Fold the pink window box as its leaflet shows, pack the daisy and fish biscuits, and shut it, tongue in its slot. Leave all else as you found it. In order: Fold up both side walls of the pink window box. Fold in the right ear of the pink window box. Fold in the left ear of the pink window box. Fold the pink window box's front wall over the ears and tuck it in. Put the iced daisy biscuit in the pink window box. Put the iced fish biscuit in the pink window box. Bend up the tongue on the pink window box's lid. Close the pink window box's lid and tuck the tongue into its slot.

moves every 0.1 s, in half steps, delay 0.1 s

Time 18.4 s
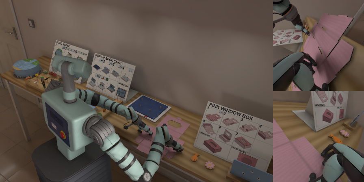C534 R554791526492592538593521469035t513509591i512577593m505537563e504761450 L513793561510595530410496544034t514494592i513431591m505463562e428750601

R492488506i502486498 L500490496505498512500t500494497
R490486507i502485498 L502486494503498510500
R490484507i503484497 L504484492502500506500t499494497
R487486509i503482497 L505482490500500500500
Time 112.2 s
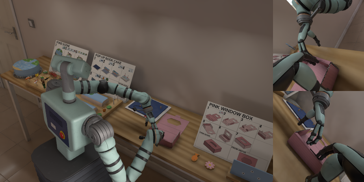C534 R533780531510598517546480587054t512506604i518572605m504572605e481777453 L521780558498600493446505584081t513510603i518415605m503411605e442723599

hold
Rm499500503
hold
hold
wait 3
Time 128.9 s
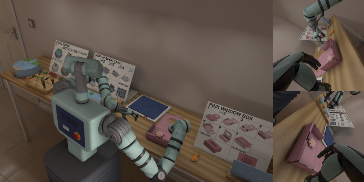C534 R559773533528594520442500581037t513505605i513572605m505537562e523763456 L489762561527594521404524513049t513491604i518430605m504430605e430707623

R604504383498482500500t500499500m500500501e526456469
R604506385498482498500t500500499m500500501e531454480
R564502429498490498500e522470491
R517498477t500501500
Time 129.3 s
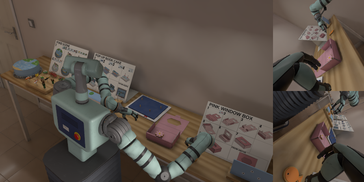C534 R581775508524594525431498573034t513507604i513570606m505537562e529753448 L489762561526594521404524513049t513491604i518430605m504430605e430708623

R498496496
R496496500
R498502500498498498500
R504524496498486500500
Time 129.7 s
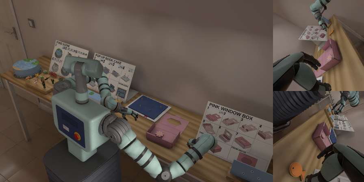C534 R582775508525594524431500572034t513507605i513571605m505537562e529753448 L489762561527594521404524513049t513491604i518430605m504430605e430708623

R510546493498476500500
R510552495500472498500
R504548496500472498500
R500538496498484498500
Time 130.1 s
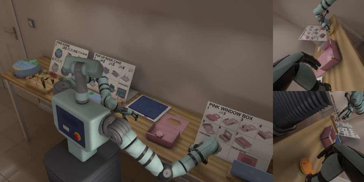C534 R584786507520594528418500557034t513507605i513571605m505537562e531754454 L489762561526594521404524513049t513491604i518430605m504430605e430708623

R498530498
R496516500
R496502500500500500500
Ri500501500
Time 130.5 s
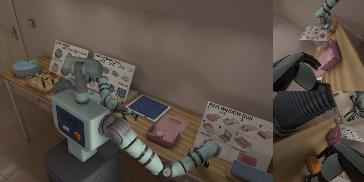C534 R584791507519594528417500555034t513507605i512570605m505537562e531755455 L489762561527594521404524513049t513491604i518430605m504430605e430708623

hold
Rt500502500i500498500
Rt500504500i500495500
hold
Rt500504500
Rt500504500i501495500
Ri501495500
Rt501504500i501495500
Rt501504500i501495500
Rt501505500i501494500
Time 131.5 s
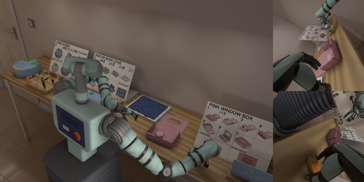C534 R584791507519594528417500555026t512512605i512566605m505537562e531755455 L489762561527594521404524513049t513491604i518430605m504430605e430708623

hold
Rt500505500i500494500
Rt500505500i500494500
Rt500505500i500493500
Rt501503499i501495499
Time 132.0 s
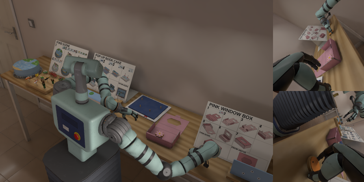C534 R584791507519594528417500555020t512517605i512562606m505536562e531755455 L489762561527594521404524513049t513491604i518430605m504430605e430708623

Rt501508498i502490498m500500498
R500490500t502513497i503485496m500500497
R500478498t501514497i502485496
R498462500t501512497i501487497m500500497
R494450500t500508499i500492499e510482493
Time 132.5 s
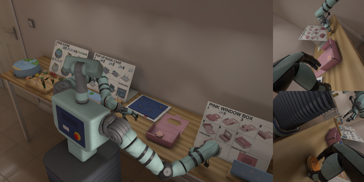C534 R584788507519594528417501555019t513517604i513560605m505537560e532753454 L489762561526594521404524513049t513491604i518430605m504430605e430708623

R496434500t500507499i501494499m500500497e515474491
R496430500
R496454500i501492499m500500497
R498482500t501509498i501491498
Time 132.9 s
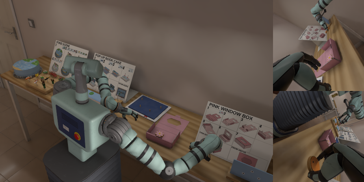C534 R584776507520594528417501555019t513517604i513561605m505537557e534749451 L489762561527594521404524513049t513491604i518430605m504430605e430708623

Rt501508499i501492499
Rt501507499i501493499m500501499
R492496506
R470496532500508500500t500507499
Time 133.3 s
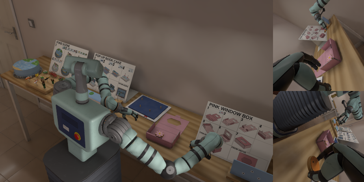C534 R584775507519594528417501555020t513517604i513561606m505537554e535748451 L489762561526594521404524513049t513491604i518430605m504430605e430707623

R445496561500518500500
R434494573500520500500t500508499e475542513
R434494575500520500500t501509498i501491498e477542521
R434496577502522500500t501511498i501489498e479538523
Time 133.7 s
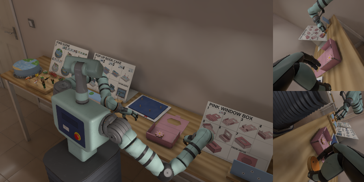C534 R573774520523594525424501565020t513517604i513561606m505538554e530756453 L489762561526594521404524513049t513491604i518430605m504430605e430708623

R434496575502522500500t501512498i501488498m500500499e479536527
R434496575502520500500t501513498i502487497e482534533
R432496575502520500500t501514497i502485496e484530537
R432496575502520500500e486528541
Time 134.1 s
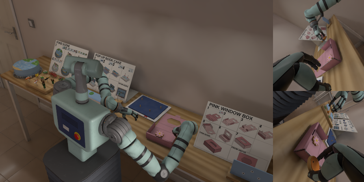C534 R559774536527594521436502577019t513517605i513560606m505538553e526763459 L489762561526594521404524513049t513491604i518430605m504430605e430707623

R438494569502518500500e490524544
R460494542502512500500i502487497
R485496513
Rt501513498i501489498
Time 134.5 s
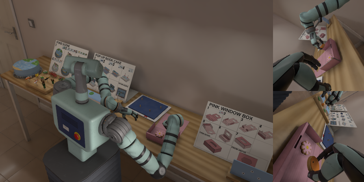C534 R549774548529594518445501584019t513517604i513560605m505538553e524766465 L489762561527594521404524513049t513491604i518430605m504430605e430708623

Rt501508499i500493499
Rt501507499i500494499
Rm500500501
R498510502t500507499
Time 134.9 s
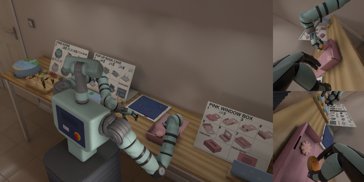C534 R549774548529594518445501584020t513517605i513561606m505538553e524766465 L489762561527594521404524513049t513491604i518430605m504430605e430708623

R498536502
R498548500
R498544498500498500500
R496536500e474520507
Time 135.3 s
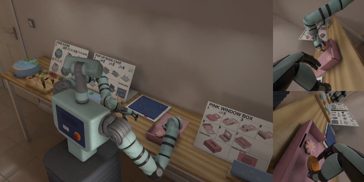C534 R549782548529594518445501583020t513517605i513561606m505538554e519770465 L489762561526594521404524513049t513491604i518430605m504430605e430708623

R496528500500500500500m500500501
R498520500
R498514500
R498506500t500504499i500496499
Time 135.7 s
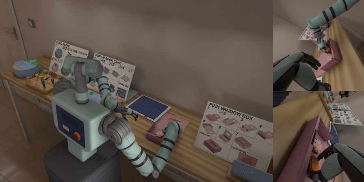C534 R549788548528594519444500583020t513517605i513561606m505538555e516773466 L489762561527594521404524513049t513491604i518430605m504430605e430707623

Rt501500500i500499500m500500499
Rt500499500i500501500
Rt500498500i500502500
Ri500502500
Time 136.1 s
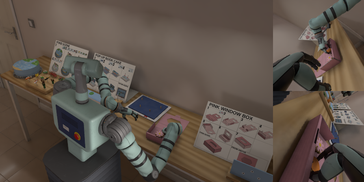C534 R549790548528594518444500583022t513515605i512562606m505538554e515773466 L489762561527594521404524513049t513491604i518430605m504430605e430708623

Rt500497500i500503500
Rt500493500i501508500m500499503
Rt500493500m500499506
Ri500505500m500499506
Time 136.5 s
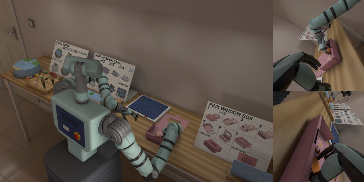C534 R549790548528594518444500583031t513510605i513569606m505537557e515773466 L489762561527594521404524513049t513491604i518430605m504430605e430708623

Rm500500505
hold
hold
Rm500500501
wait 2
Lt500501500i500499500m500501500
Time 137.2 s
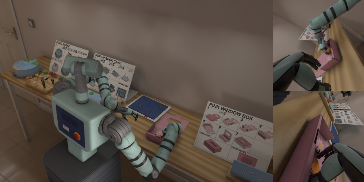C534 R549790548528594518444500583034t513507605i513571606m505536562e515773466 L489762561527594521404524513049t513491604i518430605m504430605e430708623

Lt500505501i499494501m500510496
Lt500511500i497488500m500525483
Lt500516499i496485499m501530468
Lt500514498i496488497m502522466
hold
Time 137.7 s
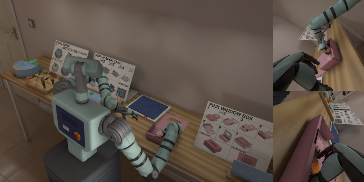C534 R549790548528594518444500583034t513507605i513571606m505536562e515773466 L489762561527594521404524513055t512504605i514415605m504458581e430708623

hold
Lm500501495
Lm500500496
hold
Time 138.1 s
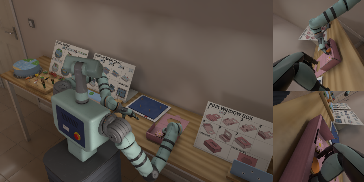C534 R549790548528594518444500583034t513507605i513571606m505536562e515773466 L489762561527594521404524513058t512510603i513415605m505463563e430708623

hold
R496478500 Lt500493501i500502500
R496460500 Lt500491502i500504501
R498446500 Lt500481503i500514503m500500498
R498438500e532476502 Lt500496499i500500499m500500499
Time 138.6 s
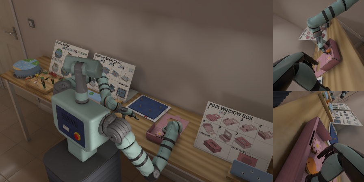C534 R549786548529594518444501583034t513507605i513571606m505536562e517771465 L489762561527594521404524513051t513505604i513419606m505463563e430707623

R498440500e530478504 Lt500497494i500502491
R498448500502504502500t500502500i500499500 Lt500495486i500500488m500500501
R502462508504522508500t500507500i500494500 Lt500493487i500504487
R505476516505542516500t500502500i500499500 Lt500491491i500506490
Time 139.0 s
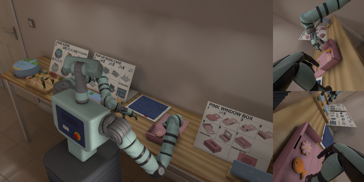C534 R549773549528594518448499585033t513508605i513570606m505536562e525766466 L489762561526594521404524513035t513493597i513428599m505463562e430707623

R509484526507550518500t500505500i500496500e495512526 L502498500498502500500t501491496i501510495
R514486539507552518500t500513498i501488498m500500498e494514542 L510500503496504500500t501490498i501510497
R517488551507554518500t500502500i500497500m500501500e497510552 L520504505496506500500t501489499i501509499
R521488559507554518500t500509499i501491499m500500498e499506562 L530508506496506500500t501491500
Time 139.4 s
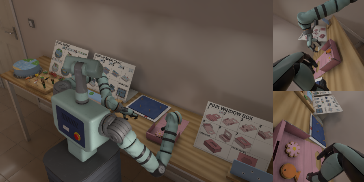C534 R552770556520597513484490598019t513517604i513561605m505536561e524768473 L491762561527594519404524514019t514483590i514438592m505463562e429708623

R525490563507552518500t500496500i500504500m500500501e498504570 L540514506496504502500t501495500i501505500
R526490567507552518500t500498500i500502500e496502574 L550516509496504500500t501497500i501505500
R526492567507552516500e494498578 L560518509496506500500t500497500i500505500
R526496569505550514500t500499500i499500500m500500501 L565520511496506500500t500499500i500505500
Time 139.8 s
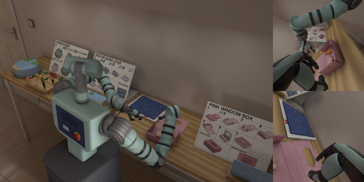C534 R558768570509599512526486596021t513516604i513563605m505537562e524768489 L502766563526595516404524517009t515475591i515445592m505463562e432709621

R526504571501532510500 L573522512496504500500i501505500
R528514576498510504500t500501500i500499500 L581526512496504500500t500499500i501505500
R532530580t500505500i501495500 L587528515496506500500t500498500i500504500
R534542586498500500500t500501500i500498500 L593530515496506498500t500497500i500505500e542512460
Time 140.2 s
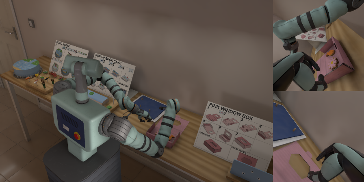C534 R565771586504599510544489589021t513516604i513562605m505536562e525763504 L519772566526596512405523520004t515474591i515450592m505463562e438712616

R537550592496500500500t500505499i500495499 L597532515496506498500t500497500i500505500
R535552590t500499500i500501500 L593530515496504500500t500496500i501505500
R521532555 L558516509496502498500t500496500i501504500
Rt500498501 L516500503t500496500
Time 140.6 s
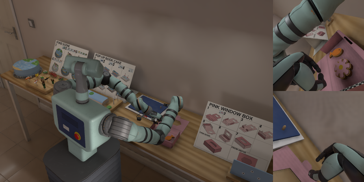C534 R573782605503600507545492589016t513519604i513559605m505536562e527753518 L540780569526596508405523523000t515470591i516456592m505463562e448713605

R494496500500500498500 L498494500t500496500
Lt500495499
Lt500499498i500503498
Lt501493495i501508494m500500498
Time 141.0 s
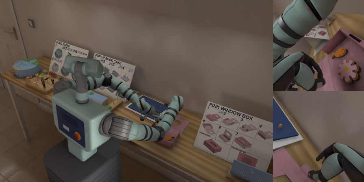C534 R573783606504600508545492589018t513518605i513560605m505536562e526753519 L541779569527596508406525523000t515466591i516457592m505463562e448714605

Lt502487491i503514489m500500497
R498498500 Lt503482487i504517486
R498496500 L498498498m500500497
Lm500500497
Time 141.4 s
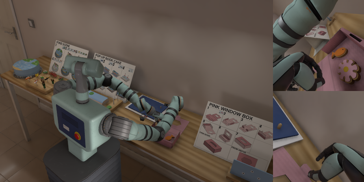C534 R574783606503600507545492589018t513518605i513560605m505536562e527753519 L541780569527596508406525523000t514466590i516459591m505463560e448714605

hold
Lt504482488m500500497
hold
Ri500502500 L496496500m500500498
Rt500494501i499509501 Lm500500498
Rt500484501i499518501 Lm500500498
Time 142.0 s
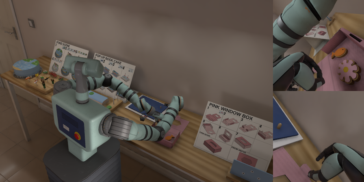C534 R574783606504600507545492589018t513518605i513561605m505536562e527753519 L541780569527596508406525523000t514466590i516459591m505463555e448714605

Rt500476499i500521499 Lm500499498
Rt500478498i500519498
hold
Ri500506499 Lt504482487
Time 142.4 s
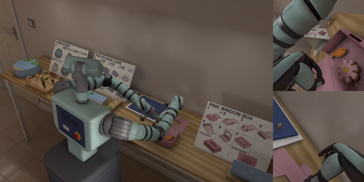C534 R574783606504600507545492589055t513493604i512586605m505536562e527753519 L541780569527596508406525523000t514465590i516459591m505462553e448714605

Rt500498499
hold
R498502500t500506501i500495501 L496510500
R498510500498500500500i500495501 L494536500
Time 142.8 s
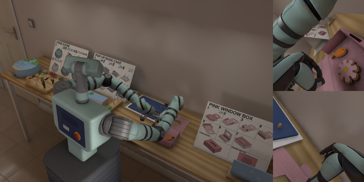C534 R574783606504600507545492589060t513490603i512588604m505536562e527753519 L541780569527596508406525523000t514465590i516459591m505462553e448714605

R498514500496500502500t500508499i500491497 L494550500502500500500
R498514500494500502500t500507496i500492492 L496544498
R498512498494500502500t500509491i500492489 L496534498500500500500
R498514498496500502500t500511488i500492488 L496526498
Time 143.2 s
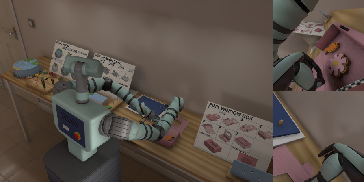C534 R574787606502600504545495589042t513501602i513574601m505536562e526752520 L541790569526596508406524523000t514465590i516459591m505462553e448723603

R498514498496500502500t500511490i501491492 L496520500
R496512500494500502500t500511494i501490496 L496512500
R496512500492500504500t500505499i500500499 L496508500
R498514500490500505500t501506499i501494499m500500499
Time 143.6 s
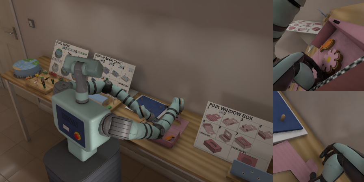C534 R574791606500600500545500590024t513514591i513563591m505536562e526750523 L540793569527596508406524523000t514465590i516458591m505462553e448726602

R498512500486500507500t500500499i500498500m499500500
R498508500484500507500t500502499i500497500m499500500
R494504496488500505500t500501500m500500501
R493498490t500502500i500496499m501500500
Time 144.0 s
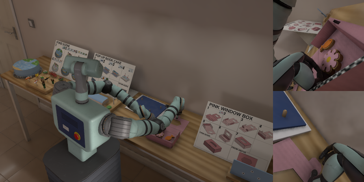C534 R574794605495599490544511589020t513517590i514561591m505536562e526744528 L541793569526596508406524523000t514465590i516458591m505462553e448725602

R491498485t501509498i502489497m501500498
R491498485t502515495i503485494m500500497
R493500488t500499500i500500501m500500501
Rm500500502
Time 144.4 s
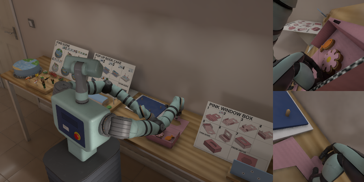C534 R572794604495599489544512589012t514524589i514561591m505537561e526747526 L540793568526596508406524523000t514465590i516459591m505462553e448725602

R494498494504500498500
R496498494512500495500
R498498496519500491500t500498501
R498496496521500489500i500497499
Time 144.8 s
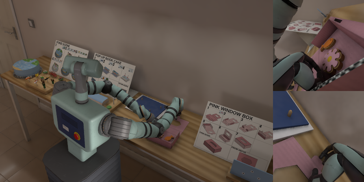C534 R572793603497600493545508589018t513519590i514563592m505537563e526750522 L540793568526596508406524523000t514465590i516458591m505462553e448725602

R496494496519500491500
R496492494516500493500i500497498
R494490492510500495500i500496498
R493490490i500497498
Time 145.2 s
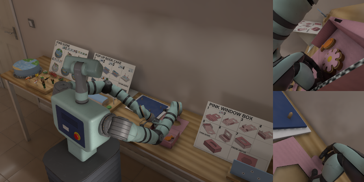C534 R572792602504600508545491589020t513518591i513564592m505537563e524758514 L540793568526596508406524523000t514465590i516458591m505462553e448725602

R491492487498500500500t500504499i501493498m500500499
R491498485496500502500t501509497i502487496m500500497
R491500485496500504500t502515495i503484494
R493500488t500497501i499502501m500500501
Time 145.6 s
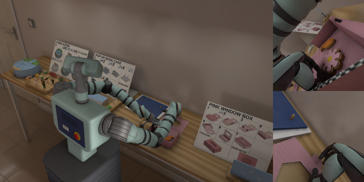C534 R570792600504600507545492589011t514523589i515556589m505537561e524760512 L540793568526596508406524523000t514465590i516458591m505462553e448725602

R493502488494500504500i499507503
R491502485488500505500
R491502487481500509500
R492504492477500511500
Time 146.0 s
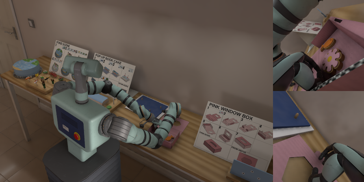C534 R568792597501600502545498589016t514520590i514560591m505537562e524760512 L540793568526596508406524523000t514465590i516458591m505462553e448725602

R496502498481500509500
hold
hold
R498500498
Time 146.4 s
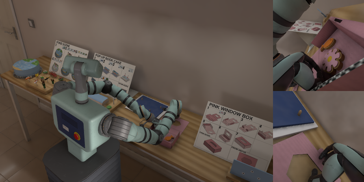C534 R567793595495599490545512589018t514518591i514560591m505537562e525757516 L540793568526596508406524523000t514465590i516458591m505462553e448725602

hold
hold
Ri499500501
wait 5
R502496502502500498500
R504490508508500494500
